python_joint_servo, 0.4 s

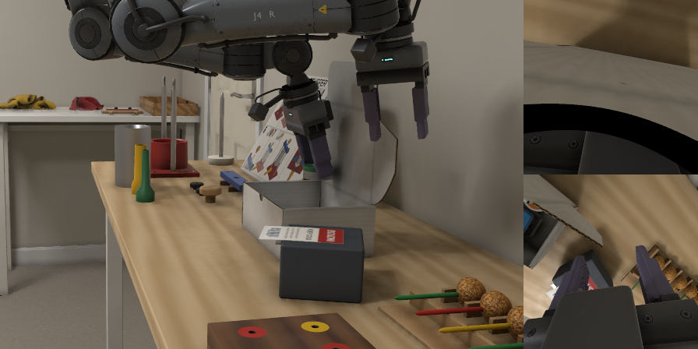R joints 17 -10 21 91 -67 -99 -4, 522 -232 1077, 20 4 -98, 76 -64 12, 58. L joints 12 -5 -38 78 27 -75 11, 494 12 982, 29 0 -96, 0 -100 0, 53. Torso joints 771. Base. Camera 29 -1175 1186, 29 94 -17, 96 -29 3
right.servo_j([0.296, -0.166, 0.366, 1.586, -1.168, -1.732, -0.069])
right.gripper.move(0.058)
left.servo_j([0.203, -0.083, -0.658, 1.363, 0.480, -1.309, 0.188])
left.gripper.move(0.053)
torso.move(0.771)
base.move(0.000, 0.000, 0.000)

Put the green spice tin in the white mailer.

right.servo_j([0.337, -0.197, 0.438, 1.550, -1.177, -1.734, -0.145])
left.servo_j([0.202, -0.083, -0.659, 1.365, 0.480, -1.309, 0.187])
left.gripper.move(0.050)
